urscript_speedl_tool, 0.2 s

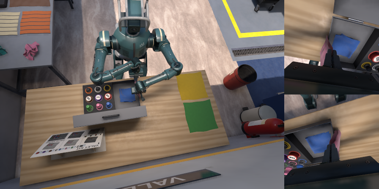R 58 1130 508, 4 97 -24, 99 0 15, 2. L 74 1131 391, -2 99 10, -99 0 -15, 4. Base. Camera 1287, 9 94 32, 99 -10 0

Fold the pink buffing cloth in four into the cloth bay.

speedl(in_tool([0.000, 0.000, 0.000, 0.00, 0.00, 0.00]), a=5) # right
rq_move(248) # right
speedl(in_tool([0.000, 0.000, 0.000, 0.00, 0.00, 0.00]), a=5) # left
rq_move(246) # left
set_base([-0.016, -0.077, 0.03])
